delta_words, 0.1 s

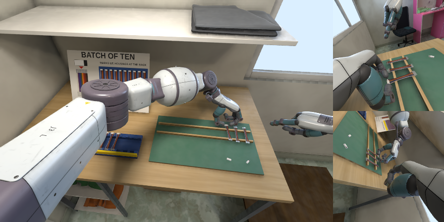R 533 540 414, 10 91 41, -80 -18 57, 0, tips 44 96 117, 40 136 150, 8 49 80. L 294 615 500, 5 95 -31, -100 5 -1, 10, tips 24 -37 133, 26 -79 135, 9 -54 93. Base. Head 0 46. Camera 630, 0 72 70, 100 0 0

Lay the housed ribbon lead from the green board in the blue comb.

R left 1t500501501i500500500m500500500 L left 1 up 2 near 1 open 1t500500500i500500500m500500499 B500500500
